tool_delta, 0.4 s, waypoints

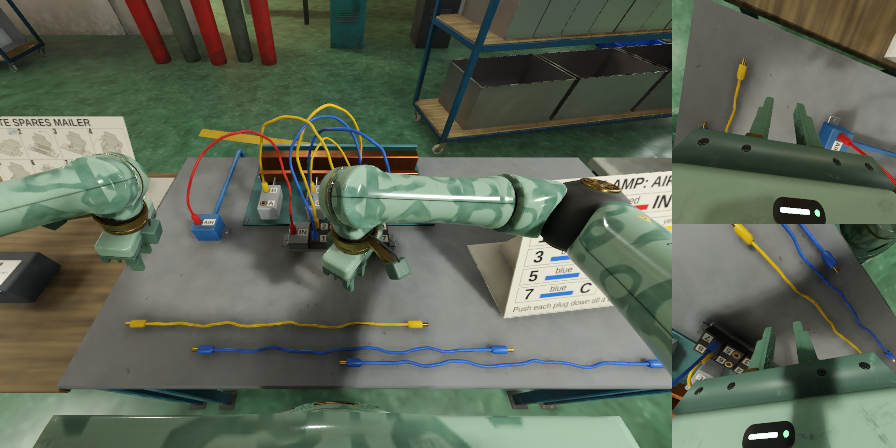R 34 444 223, 5 100 -4, -57 -1 -82, 27. L -391 446 269, -33 94 -2, -10 -1 99, 29. Base. Head 0 52. Camera 572, 0 78 62, 100 0 0

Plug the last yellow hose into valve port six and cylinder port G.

R550497512508545471500 L488420522496551508527 B500500500 E500500
